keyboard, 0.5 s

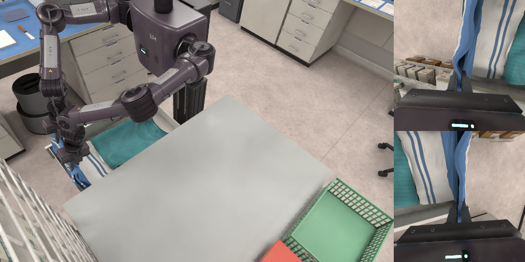R -561 973 666, -23 95 -20, -70 -31 -64, 7. L -456 973 527, -22 95 -21, 71 30 64, 8. Base. Camera 1816, 5 79 61, 100 -7 0

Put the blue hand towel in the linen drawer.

R> a5 f29 s8 x3 L> a9 f30 s11 x3
